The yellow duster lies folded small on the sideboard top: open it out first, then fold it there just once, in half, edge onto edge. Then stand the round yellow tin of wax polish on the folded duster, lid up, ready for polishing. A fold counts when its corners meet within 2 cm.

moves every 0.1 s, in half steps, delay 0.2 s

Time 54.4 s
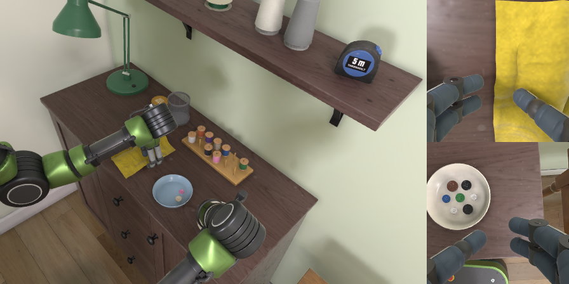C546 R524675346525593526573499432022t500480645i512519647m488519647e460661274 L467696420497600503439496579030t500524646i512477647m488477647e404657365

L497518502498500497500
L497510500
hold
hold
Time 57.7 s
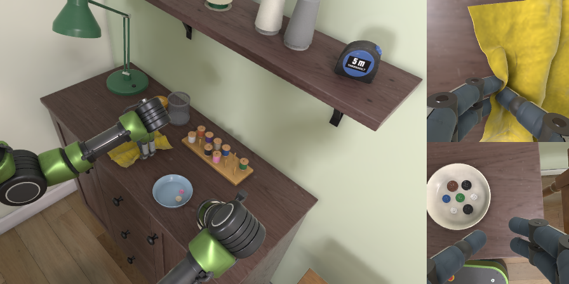C546 R524675346525593526573499432022t500480645i512519647m488519647e460661274 L462697425498600503440496580000t500507646i512495648m488495648e402658365

L495498504
L482488520500500497500
L466478542
L450474561500500493500
L441478575496500488500
L439490576487500482500
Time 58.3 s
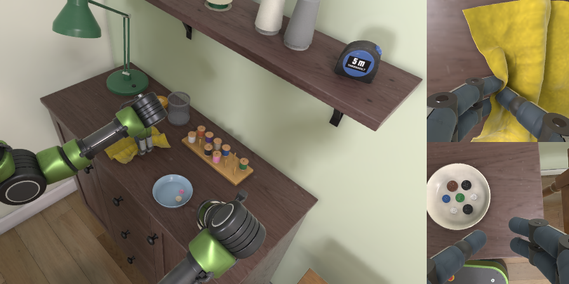C546 R524675346525593526573499432022t500480645i512519647m488519647e460661274 L459695430499600503440497580000t500507646i512495648m488495648e401658366

L442500574478502474500
L450510564472502468500
L454514553468502466500
L463516541468504466500
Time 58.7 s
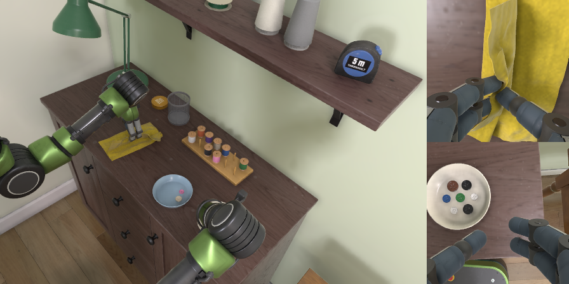C546 R524675346525593526573499432022t500480645i512519647m488519647e460661274 L450693442510599494440511580000t500507646i512495648m488495648e397658371

L469516535467504465500
L475516530466504463500
L479516525465504461500
L481514521462506461500
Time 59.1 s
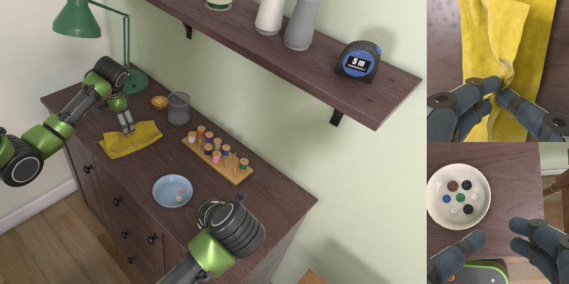C546 R524675346525593526573499432022t500480645i512519647m488519647e460661274 L444696449530592474447538576000t500507646i512495648m488495647e393657377

L482512520460506462500
L485508516463506470500
L489506513466504480500
L493504507471502494500
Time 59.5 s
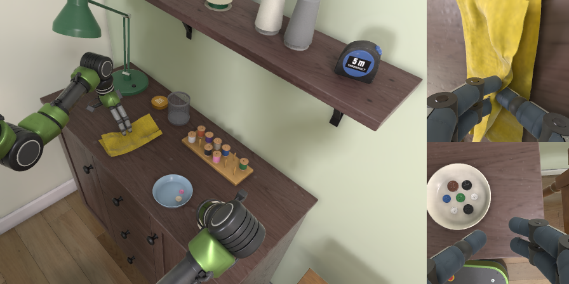C546 R524675346525593526573499432022t500480645i512519647m488519647e460661274 L441699453547574453461566565000t500507646i512495648m488495647e391654386

L496502505477502502500
L497500502486500505500
hold
L499498498498500501500
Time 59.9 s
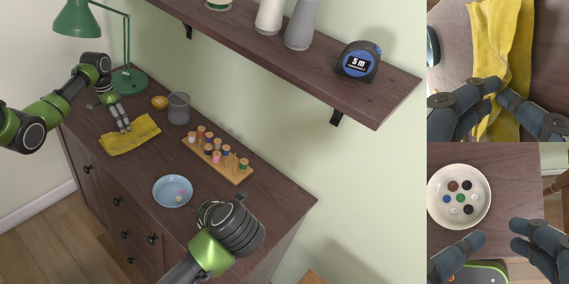C546 R524675346525593526573499432022t500480645i512519647m488519647e460661274 L440700454550563440466577553000t500507646i512495648m488495647e391650395

L500498497
hold
Lt500489495m500509496
L499496498t500495496i500504497m500503497
L499494498t500507499i500493499m500492499
Lt500514499i500485499m500485499
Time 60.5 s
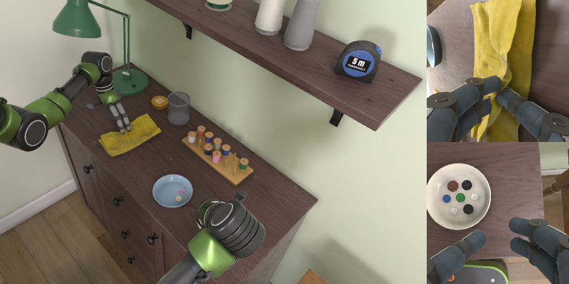C546 R524675346525593526573499432022t500480645i512519647m488519647e460661274 L440700455549562439465578552000t500507646i512495648m488495647e391649397

L500494497t500516500i500483499m500484500
L500494497t500510500i500489500
L500492497m500495500
Lt500503501
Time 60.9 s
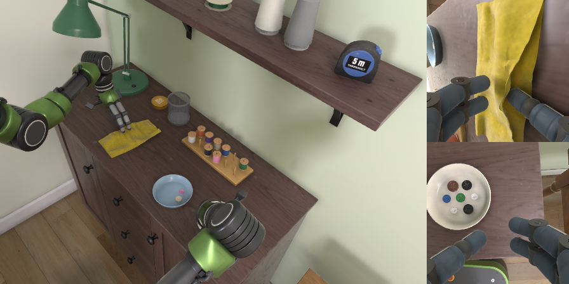C546 R524675346525593526573499432022t500480645i512519647m488519647e460661274 L440699455549563439465578552020t500519645i512482646m488482646e391649397

L499494498502500499500
L496494501510498493500t500502501
L494494502518498487500
L490494503529496482500t500501500
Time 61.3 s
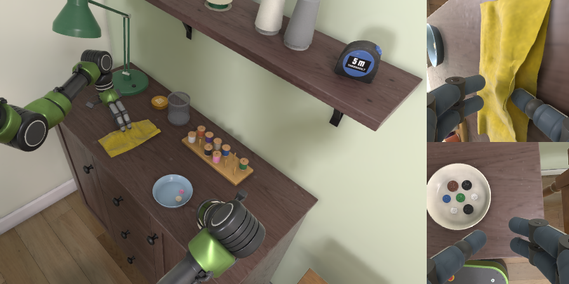C546 R524675346525593526573499432022t500480645i512519647m488519647e460661274 L440698455549563440465578552026t500522645i512479646m488479646e391649397

L489494505536496481500t500499499
L486492508541496482500
L487490509545494487500t500499500
L487488509545494497500
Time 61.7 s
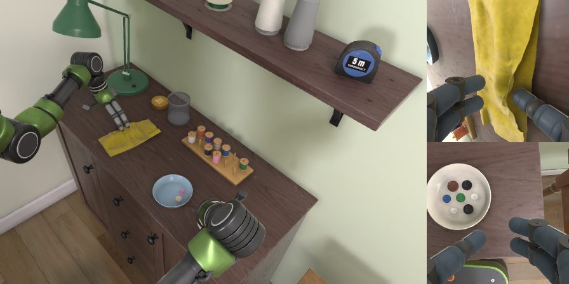C546 R524675346525593526573499432022t500480645i512519647m488519647e460661274 L439698456557567452471571564027t500523645i512479646m488479646e388653390

L488486511543492508500
L490482510537492520500
L491482509530492530500
L493482507518492539500
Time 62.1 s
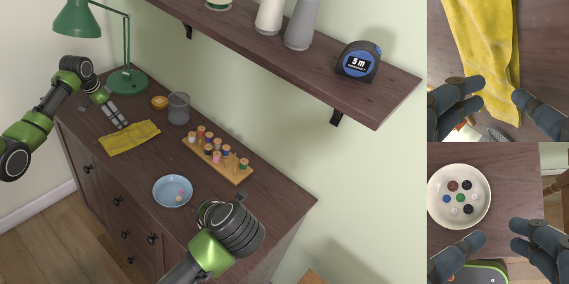C546 R524675346525593526573499432022t500480645i512519647m488519647e460661274 L437696459559576473469552579026t500522645i512479646m488479646e385658379

L497482507511490542500
L499482506502490543500
L501484504496490542500
L500486503491492539500
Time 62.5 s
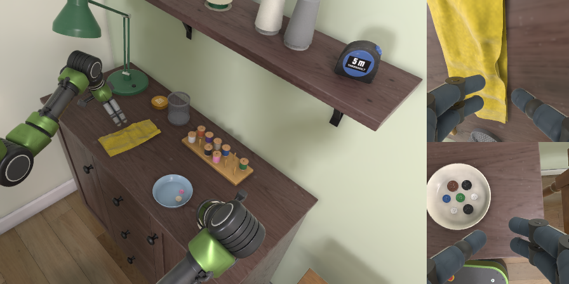C546 R524675346525593526573499432022t500480645i512519647m488519647e460661274 L436693461541590484455535582026t500522645i512479646m488479646e387658377

L500488503487492534500
L498490501484494526500
L500492500485496521500
L500494500
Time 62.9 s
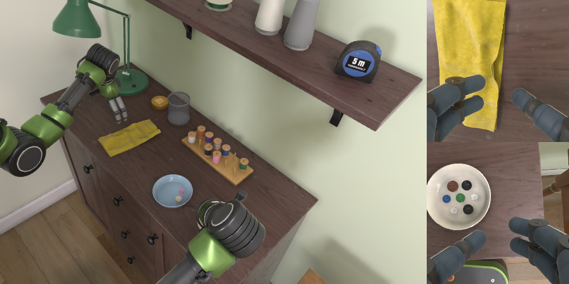C546 R524675346525593526573499432022t500480645i512519647m488519647e460661274 L435692461521596481444528578026t500522645i512479646m488479646e393655383

hold
hold
hold
hold
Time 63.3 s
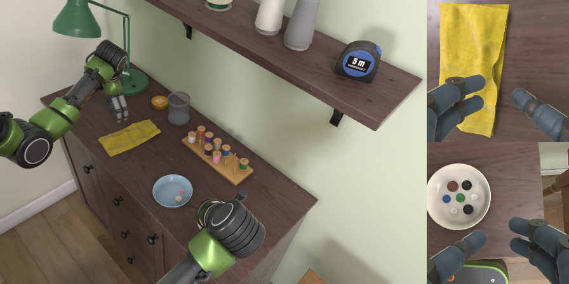C546 R524675346525593526573499432022t500480645i512519647m488519647e460661274 L435691462515596476441528576026t500522645i512479646m488479646e396653388

hold
hold
L500498497
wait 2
L516490518505510504500t500509500i500491500m500491500
L532484541511520505500t500517500i500483500m500483500
L554480567516532505500t500524500i500476500m500476500
L566482581521540505500t500520500i500479500m500480500
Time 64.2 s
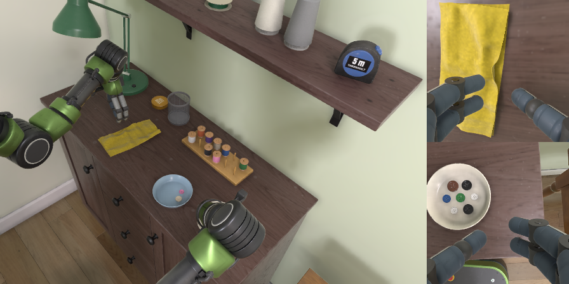C546 R524675346525593526573499432022t500480645i512519647m488519647e460661274 L435691461515596476442528576027t500522646i512479646m488479646e397652388

L573486590524544505500m500487500
L574492592525546507500
L569498586525542507500
L562502576521538505500
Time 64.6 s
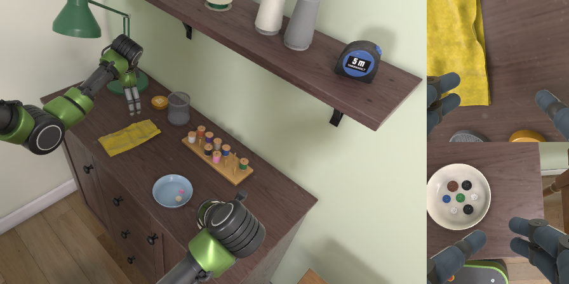C546 R524675346525593526573499432022t500480645i512519647m488519647e460661274 L444688473508598483456519588075t500547646i512455647m488455647e404646396

L550502562520532503500
L538502549516526501500
L524502530510516500500
hold
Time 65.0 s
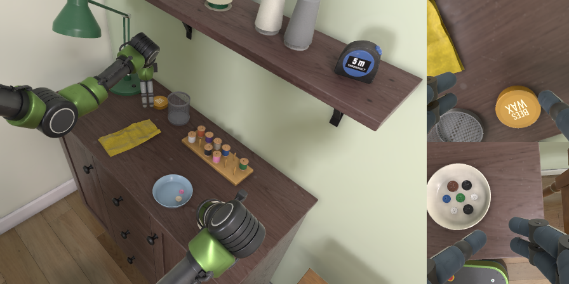C546 R524675346525593526573499432022t500480645i512519647m488519647e460661274 L457688489501600495481505598082t500550646i512451647m488451647e411638403

hold
hold
hold
L515506511
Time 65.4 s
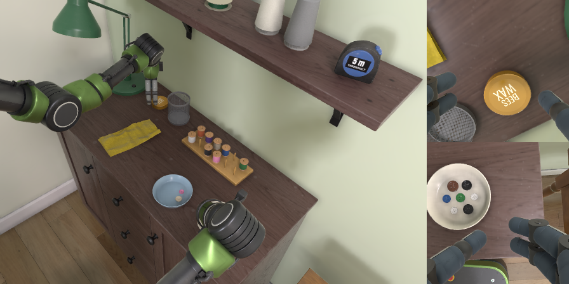C546 R524675346525593526573499432022t500480645i512519647m488519647e460661274 L460689493500600499488501599082t500550646i512451647m488451647e413636405

L529516523
L537532527
L531546522
L518548512
L507542503
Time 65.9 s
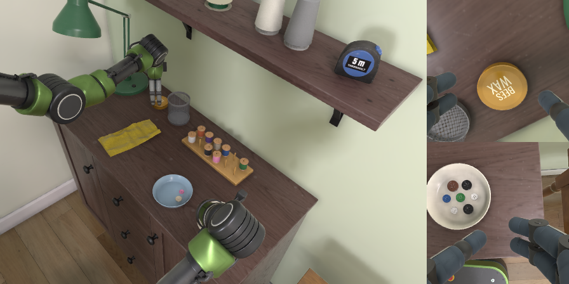C546 R524675346525593526573499432022t500480645i512519647m488519647e460661274 L463691496500600499488501599082t500550646i512451647m488451647e416630408

L499530498
L498522497
hold
L499504498
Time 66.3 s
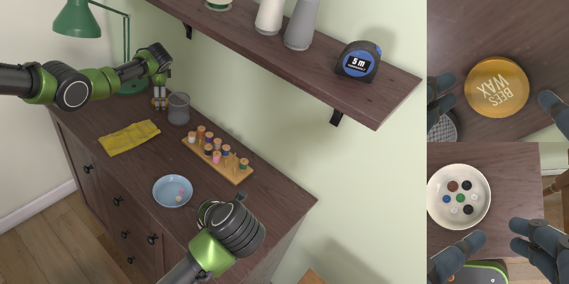C546 R524675346525593526573499432022t500480645i512519647m488519647e460661274 L466700498500600499488501599082t500550646i512451647m488451647e419625412

hold
hold
hold
hold
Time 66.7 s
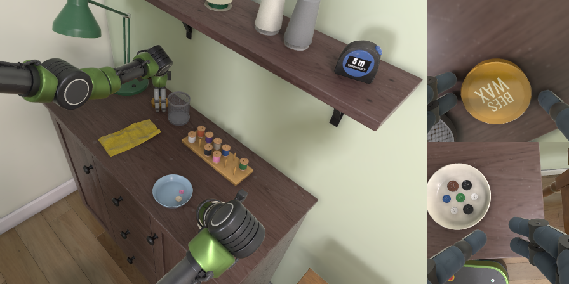C546 R524675346525593526573499432022t500480645i512519647m488519647e460661274 L467701499500600500488500599082t500550646i512451647m488451647e420624412

hold
hold
L496496495
hold
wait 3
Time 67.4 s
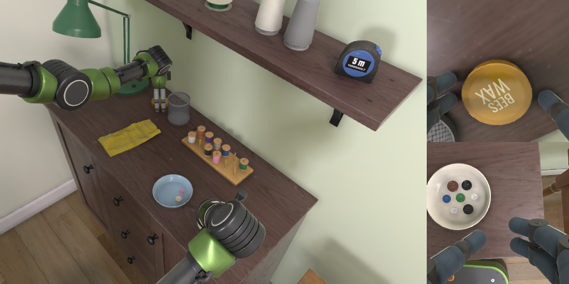C546 R524675346525593526573499432022t500480645i512519647m488519647e460661274 L466701498500600500488500599082t500550646i512451647m488451647e420624412

Lt500496500i500504500m500504500
Li500505500m500505500
Lt500496500m500505500
Lt500496500i500505500m500505500
Lt500495500i500505500m500505500
Li500505500m500505500
Lt500495500i500505500m500505500
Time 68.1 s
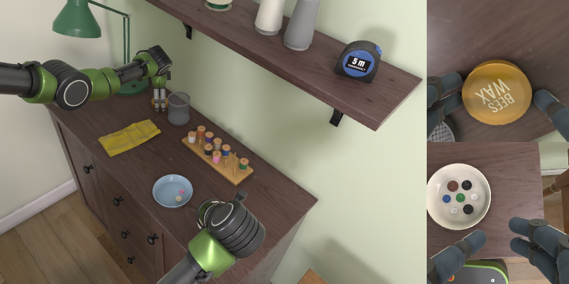C546 R524675346525593526573499432022t500480645i512519647m488519647e460661274 L466701498500600500488500599070t500545646i512457647m488457647e420624412

Lt500495500i500505500m500505500
Lt500495500i500500499m500505500
Lt500498500i500501500m500501500
Lt500495499i500505500m500504500
Lt500491498i500508499m500507499
Lt500490498i500509499m500508499
Lt500490499i500509499m500509499
Lt500490499i500509499
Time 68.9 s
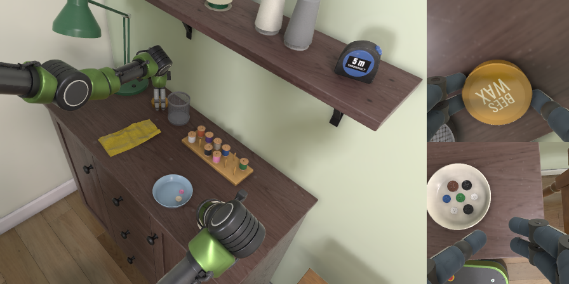C546 R524675346525593526573499432022t500480645i512519647m488519647e460661274 L466701498500600500488500599060t500539645i512461647m488462647e420624412

hold
hold
L496474488
L491454477
L482446454
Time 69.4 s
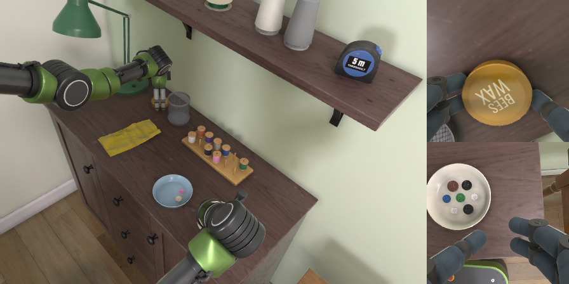C546 R524675346525593526573499432022t500480645i512519647m488519647e460661274 L466701498500600500488500599059t500538645i512462647m488463647e420624412

L472454434
L463466415
L461476405
L457486396
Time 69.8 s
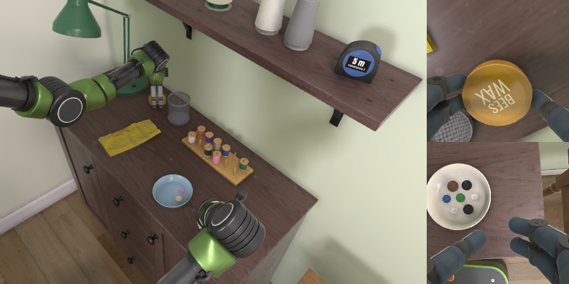C546 R524675346525593526573499432022t500480645i512519647m488519647e460661274 L465695494500600500488500599059t500538645i512462647m488463647e415635404

L456492391
L455498390
L455502394
L457508400
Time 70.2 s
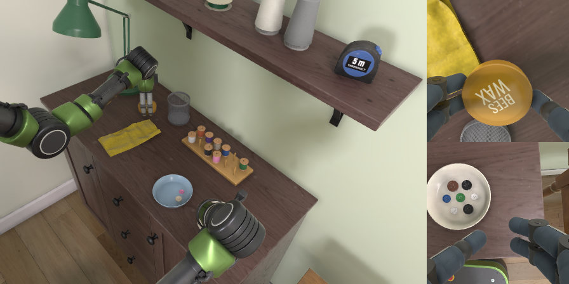C546 R524675346525593526573499432022t500480645i512519647m488519647e460661274 L457691476501600500488500599059t500538645i512462647m488463647e406648390

L461512409
L469522426
L476532443
L486536463
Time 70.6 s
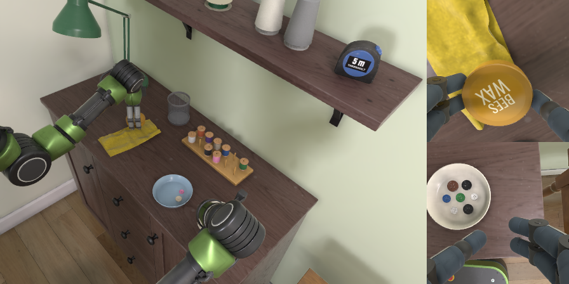C546 R524675346525593526573499432022t500480645i512519647m488519647e460661274 L449692458501600500488500599059t500538645i512462647m488463647e397657376

L492534479
L495526489
L498520494
L498510497
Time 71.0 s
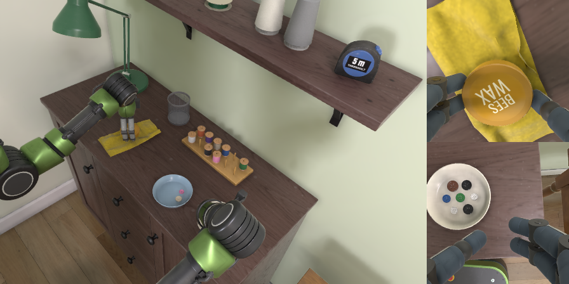C546 R524675346525593526573499432022t500480645i512519647m488519647e460661274 L446698451500600500488500599059t500538645i512462647m488463647e393659369

hold
hold
L499498498
hold
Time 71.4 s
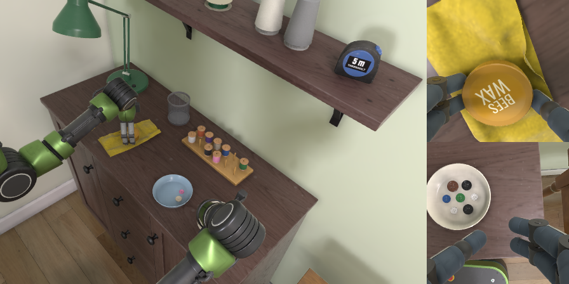C546 R524675346525593526573499432022t500480645i512519647m488519647e460661274 L446701450500600500488500599059t500538645i512462647m488463647e392660369

hold
hold
hold
L500498500
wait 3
Lt500490499
L499498498t500495500i500505500m500504500
Lt500504500i500496500m500495500
Lt500510500i500491500m500490500
Lt500511500i500490500m500489500
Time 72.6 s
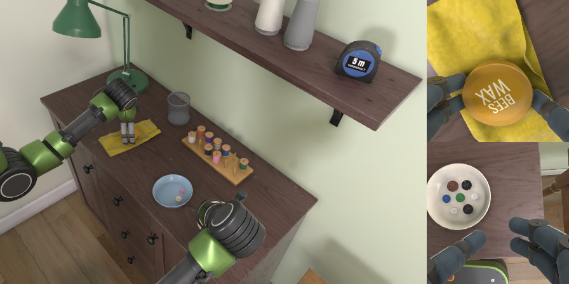C546 R524675346525593526573499432022t500480645i512519647m488519647e460661274 L446701450500600500488500599060t500539645i512461647m488463647e392660369

Li500493500
Lt500503500i500497500m500497500
hold
hold
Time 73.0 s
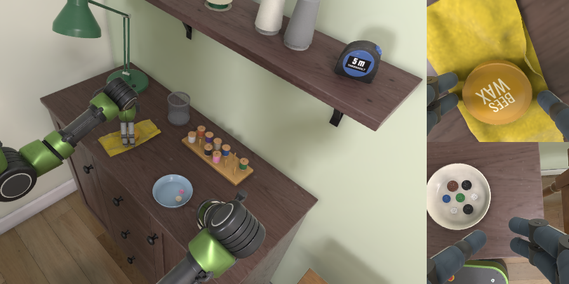C546 R524675346525593526573499432022t500480645i512519647m488519647e460661274 L446701450500600500488500599080t500549646i512452647m488452647e392660369

hold
L499498498
hold
L499496498
hold
L499492498
L499472498
L499450498
L493430497
L482422496
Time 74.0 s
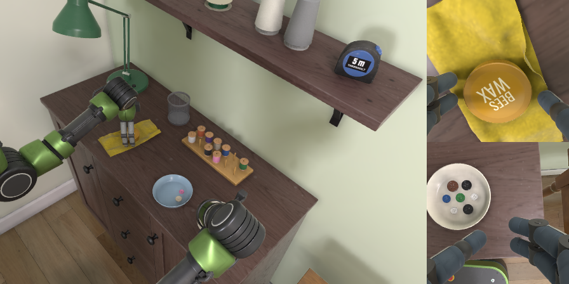C546 R524675346525593526573499432022t500480645i512519647m488519647e460661274 L446700450500600500488500599080t500549646i512452647m488452647e392660369

L460424489
L438432483
L416446477
L405456475
